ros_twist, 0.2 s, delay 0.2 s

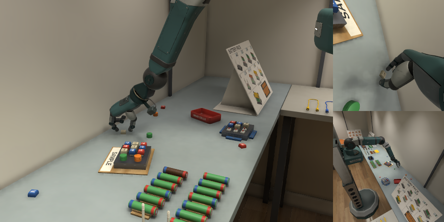R 718 -47 20, 16 -36 -92, 91 41 0, 19, tips 15 23 124, 15 70 125, 6 44 74. Base. Camera 163 833 426, 39 -87 -31, -91 -41 1

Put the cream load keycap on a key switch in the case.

twist: {linear: {x: 0.001, y: -0.002, z: -0.001}, angular: {x: 0.00, y: 0.01, z: 0.01}}
gripper: {position: 0.017}
thumb: {thumb_x: 0.002, thumb_y: 0.016, thumb_z: 0.002}
index: {index_x: 0.001, index_y: -0.006, index_z: 0.000}
middle: {middle_x: 0.000, middle_y: 0.000, middle_z: 0.000}
cmd_vel: {linear: {x: 0.000, y: 0.000}, angular: {z: 0.00}}
